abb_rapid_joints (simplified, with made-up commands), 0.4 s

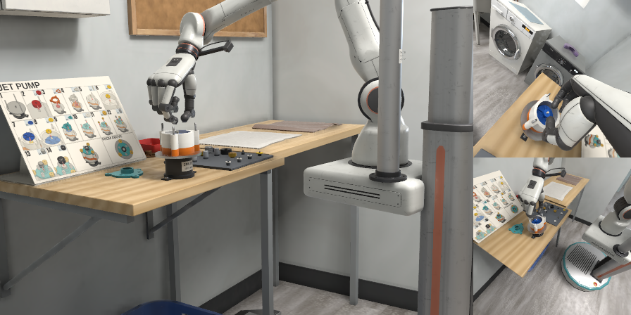R joints -32 14 101 22 72 -113, 438 396 993, -1 1 -100, -26 97 1, 11, tips 24 43 155, 25 90 157, 9 62 105, -14 58 92, -30 56 84. Torso joints 462. Base. Camera -778 1357 1174, 71 -68 -18, -70 -72 -2
MoveAbsJ [-31.8,13.5,100.8,22.0,71.8,-112.6], v10, fine, tool0;
g_MoveTo 11.1;
Set_thumb [24.1,43.4,155.1];
Set_index [25.0,89.7,157.1];
Set_middle [9.1,61.8,105.1];
Set_ring [-14.2,58.4,92.2];
Set_little [-30.5,55.7,84.0];
Set_torso [462.0];
Set_base [0.0,0.0,0.0];

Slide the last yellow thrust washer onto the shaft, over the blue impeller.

MoveAbsJ [-22.6,9.5,108.0,22.5,72.2,-118.5], v300, fine, tool0;
g_MoveTo 11.2;
Set_thumb [24.2,43.7,155.1];
Set_index [25.0,88.8,157.1];
Set_middle [9.1,61.9,105.4];
Set_ring [-14.2,57.7,92.9];
Set_little [-30.1,55.7,84.1];
